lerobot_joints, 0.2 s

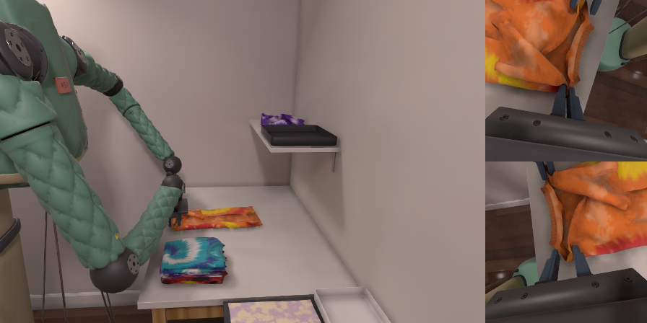R joints 21 2 -73 95 -154 77 -16, 423 335 814, 1 38 -93, 100 1 1, 26. L joints 26 81 -78 109 87 -35 109, 418 496 809, 0 -38 -93, -100 -1 1, 5. Torso joints 920. Base. Camera 442 -1033 1472, 19 94 -27, 98 -19 2
{"right_j1.pos": 20.9, "right_j2.pos": 2.1, "right_j3.pos": -72.8, "right_j4.pos": 95.1, "right_j5.pos": -153.9, "right_j6.pos": 76.9, "right_j7.pos": -16.3, "right_grip.pos": 24, "left_j1.pos": 25.7, "left_j2.pos": 81.1, "left_j3.pos": -77.9, "left_j4.pos": 109.4, "left_j5.pos": 86.6, "left_j6.pos": -35.2, "left_j7.pos": 108.8, "left_grip.pos": 4, "t1.pos": 920.0, "forward.pos": 0.0, "left.pos": 0.0, "turn_left.pos": 0.0}

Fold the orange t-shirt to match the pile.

{"right_j1.pos": 21.2, "right_j2.pos": 2.2, "right_j3.pos": -72.8, "right_j4.pos": 96.5, "right_j5.pos": -153.8, "right_j6.pos": 78.3, "right_j7.pos": -15.6, "right_grip.pos": 24, "left_j1.pos": 25.7, "left_j2.pos": 81.1, "left_j3.pos": -77.9, "left_j4.pos": 109.4, "left_j5.pos": 86.6, "left_j6.pos": -35.2, "left_j7.pos": 108.8, "left_grip.pos": 6, "t1.pos": 920.0, "forward.pos": 0.0, "left.pos": 0.0, "turn_left.pos": 0.0}
